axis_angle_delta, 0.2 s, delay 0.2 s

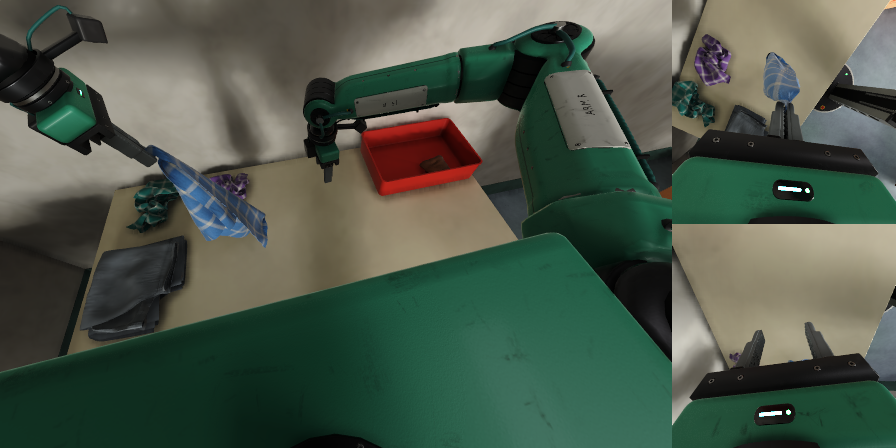R 577 -97 309, 8 1 -100, -99 -11 -8, 60. L 485 225 519, 8 -23 -97, -93 -37 1, 3. Base. Head -14 60. Camera 123 -18 800, 48 -12 -87, -25 -97 0

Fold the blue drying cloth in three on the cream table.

right position: -0.1 0.2 0.1; rotation: -0.83 -0.54 0.12 0.1
left position: -0.1 0.2 0.0; rotation: -0.70 -0.70 -0.15 0.2; gripper: 0.4
base: 0.0 0.0 0.0
